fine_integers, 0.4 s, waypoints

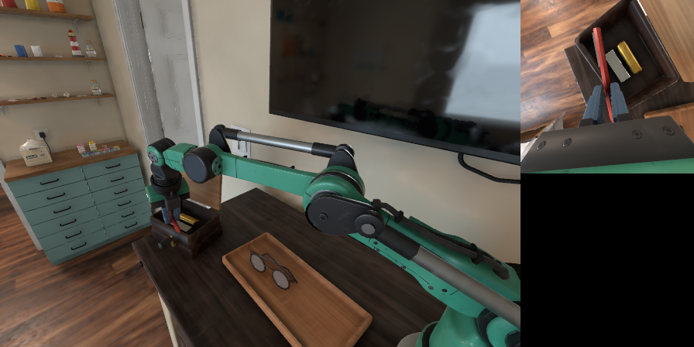R 516 137 105, 29 -5 -96, -15 -99 0, 10. Camera 68 278 418, 66 -61 -44, -68 -73 0
51641,13701,10523,30718,-2379,4612,1030

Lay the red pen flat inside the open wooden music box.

53363,10687,9059,30713,-2419,4594,0
